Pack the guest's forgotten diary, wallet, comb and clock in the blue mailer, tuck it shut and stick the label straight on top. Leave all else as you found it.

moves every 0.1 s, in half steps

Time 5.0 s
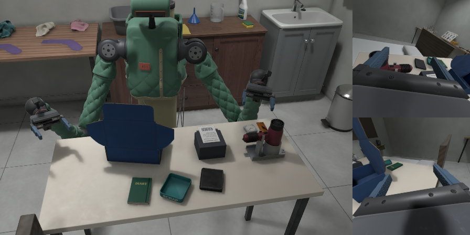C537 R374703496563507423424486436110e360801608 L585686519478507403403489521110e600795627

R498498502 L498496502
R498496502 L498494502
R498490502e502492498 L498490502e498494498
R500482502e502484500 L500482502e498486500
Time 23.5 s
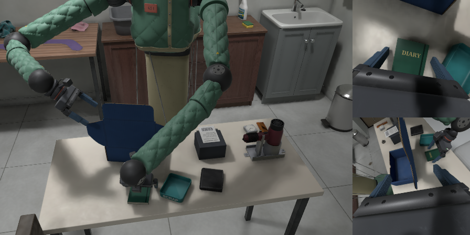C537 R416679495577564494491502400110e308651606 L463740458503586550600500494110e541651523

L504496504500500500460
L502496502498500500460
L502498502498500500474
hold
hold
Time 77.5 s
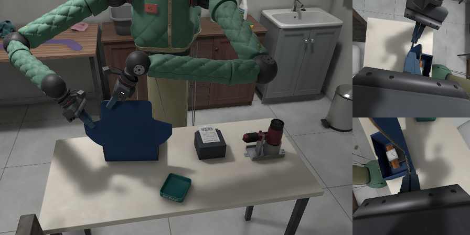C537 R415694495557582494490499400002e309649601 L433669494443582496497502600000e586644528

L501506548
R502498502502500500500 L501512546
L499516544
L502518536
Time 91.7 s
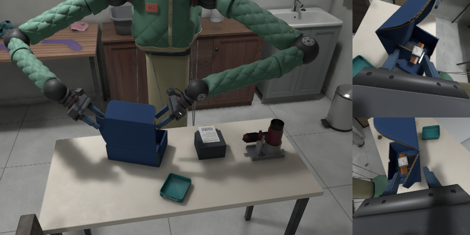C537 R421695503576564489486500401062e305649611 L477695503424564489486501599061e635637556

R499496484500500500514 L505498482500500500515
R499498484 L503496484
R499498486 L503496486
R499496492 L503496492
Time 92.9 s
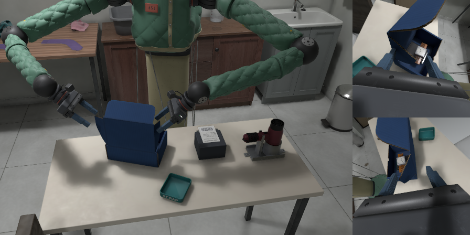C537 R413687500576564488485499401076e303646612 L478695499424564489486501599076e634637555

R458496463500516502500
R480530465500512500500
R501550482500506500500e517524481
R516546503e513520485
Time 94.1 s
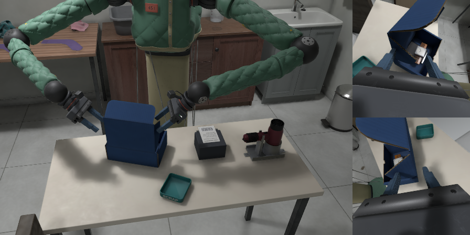C537 R422697500575565484480500402059e305649610 L478695499424564489486501599076e634636555

R540496493500492500492
R537496488500492500500
R537496484500494500488
R537496482500496500500
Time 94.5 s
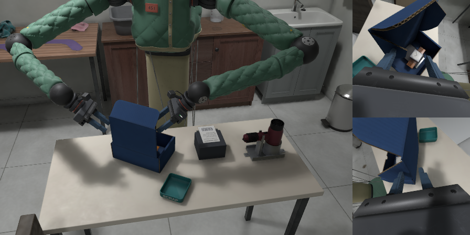C537 R429697497575565488485500401039e309652604 L478695499424564489486501599076e634636555

R535498484500496500492
R527498486
R519498489
R510496493
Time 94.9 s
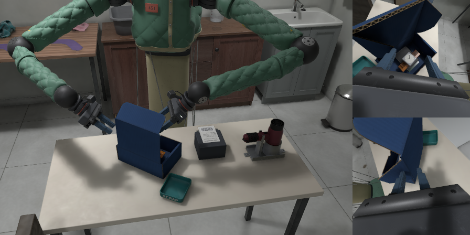C537 R434697494575565490486500401031e313654599 L478695499424564489486501599076e634636555

hold
R502496502
R502496502498500500497
hold
R498498504500500500519
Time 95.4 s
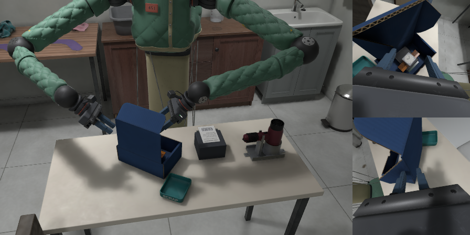C537 R434697493575565489486499401028e313655598 L478695499424564489486501599076e634636555

R490498507
R478498507500500500537
R470496508
R466494508500502500515
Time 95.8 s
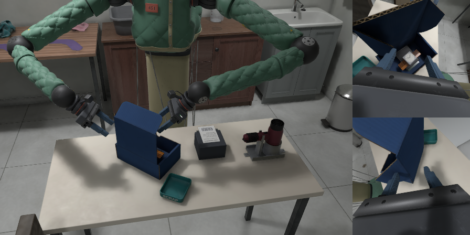C537 R430697494575565489486500401065e312654601 L478695499424564489486501599076e634636555

R469490510500506500500
R471488510500510500504
R474488508500510500500
R484490507500506500500
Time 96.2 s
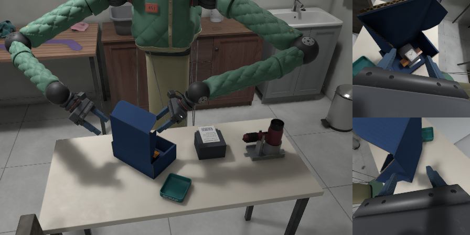C537 R424695496575565485481500402076e308651606 L478695499424564489486501599076e634636555

R494494504
R500496502500502500500
hold
hold
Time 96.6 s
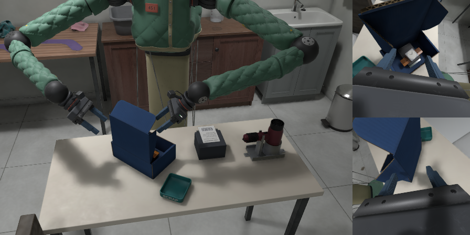C537 R423695496575565484479500402076e307651607 L478695499424564489486501599076e634636555

hold
L508498503500498498497
L516498507502494498492
L526502506504486496500
L530508504505478492495
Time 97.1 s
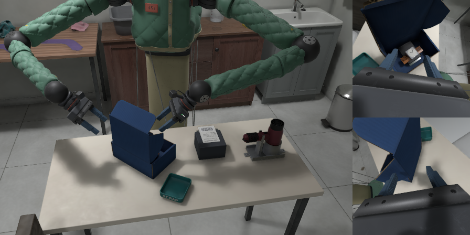C537 R423695496575565484479500402076e307651607 L481695499426566486482499598068e636635557

L528518498505472488500
L522524493507468486494
L517530489509464485500
L515528487509464485495e479522487
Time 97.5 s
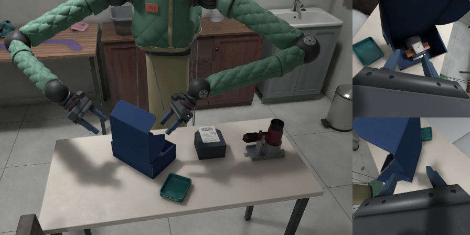C537 R423695496575565484479500402076e307651607 L486700498437573475460497592057e636637558

R498488502 L515528487507464486500e477522485
R494476504 L515526489507464486494e475522484
R488460507500502502500 L515530491507464486500
R487450509502508502500e490472499 L515530489507464486494
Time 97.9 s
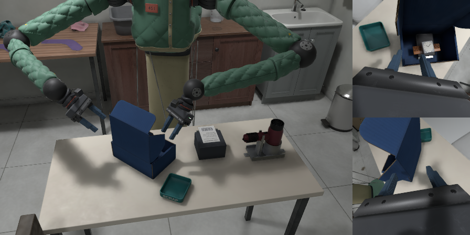C537 R422691496574565484479500402076e306649608 L489707495452581465438497578046e633642556

R485454509502518506500e486468505 L515530489507466488500
R484466507505526510486e488472505 L513532489507470488500
R488480507507532512500e492478501 L509538491505478492500
R488486505507534512476e494478498 L503542490504486494500
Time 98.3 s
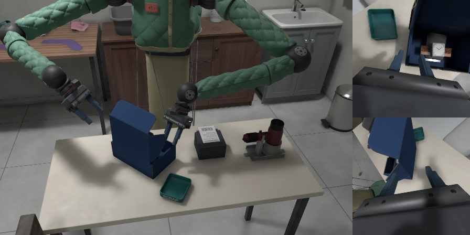C537 R418684498567570474463501407063e302641610 L491714492467586461423499564040e628647553

R492490506507534514500 L501544492502492496500
R492492506507534514491 L497544492
R490496507507534514500 L496544494
R491498509509534511495 L496540494
